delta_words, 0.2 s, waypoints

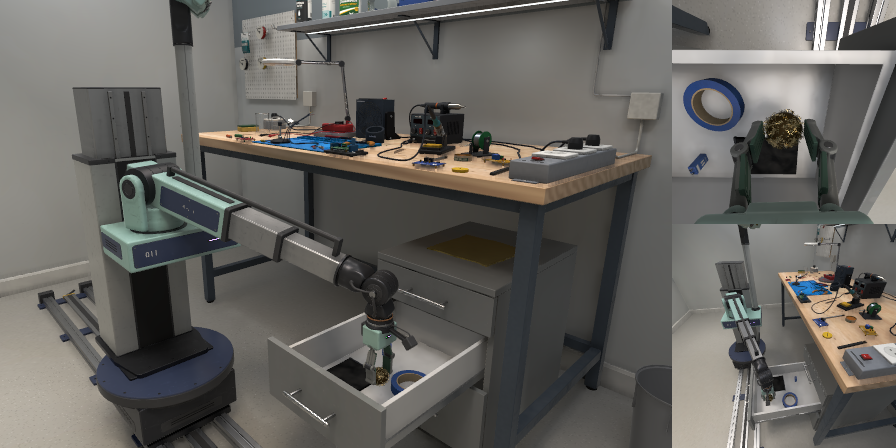R 108 673 1016, 2 100 -1, -70 1 -71, 51. Camera 796, 0 27 96, 100 0 0

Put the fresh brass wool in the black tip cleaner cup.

R left 19 up 98 away 64 ccw 5 tipright 2 close 17
